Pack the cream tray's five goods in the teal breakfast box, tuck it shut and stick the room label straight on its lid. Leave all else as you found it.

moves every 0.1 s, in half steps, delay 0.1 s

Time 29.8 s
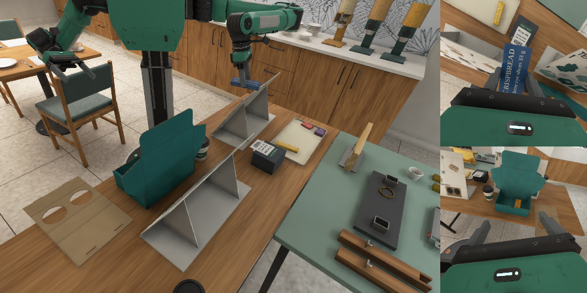C539 R377609470577546455462475411110e294627566 L531605479524597491466500406054e584555553

L368512466500512502500e450500367
L370524465500512500500e443506370
L375534462500512500500
L380546457500512502500
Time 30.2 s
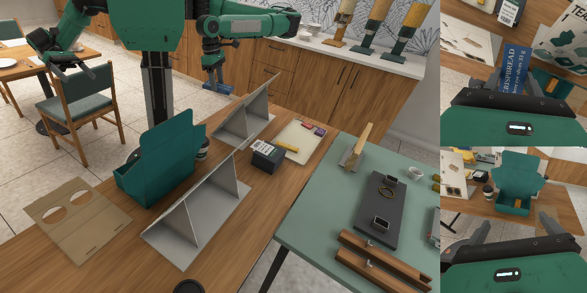C539 R377610470577546455462475411110e294627566 L503609471523597489458500409054e574556525

L387556454500512502500
L396568450498512502500
L403576445498512502500
L414584441500510502500e420544434
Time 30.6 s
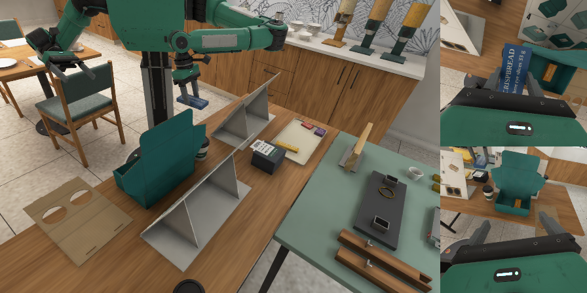C539 R377609470577546455462475411110e294628566 L480622461522597488450500413054e557563503

L423590437500510500500e418542442
L435594431498510500500
L443598429498510502500
L452600429498510502500
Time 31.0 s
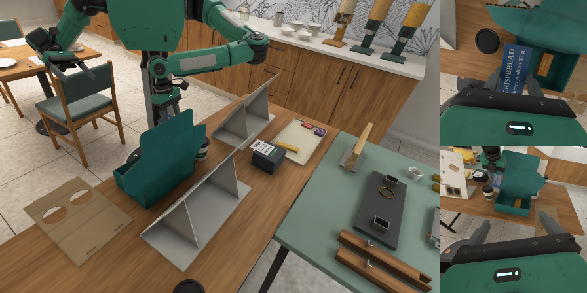C539 R377610470577546455462475411110e294627567 L463642447521597487444501417054e539572490

L457598430498508502500
L469578441498506502500
L482556457498506502500
L494530478
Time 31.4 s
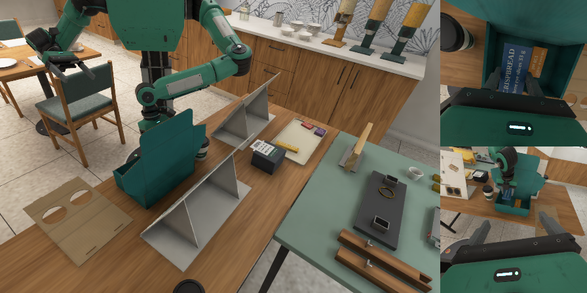C539 R376610470577546455462475411110e294627567 L454660433519597486440500420054e525583484

hold
L504498499500500500500
L504498501
hold
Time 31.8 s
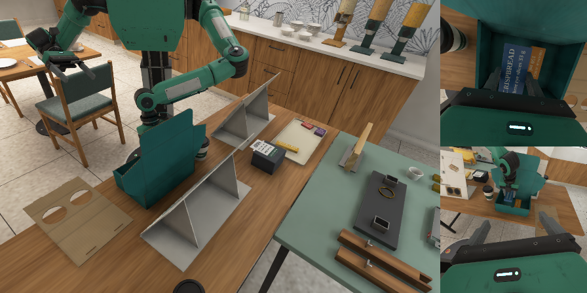C539 R377609470577546455462475411110e294627567 L454663431519597485439500421054e522585484

hold
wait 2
L504498503
L505498505
hold
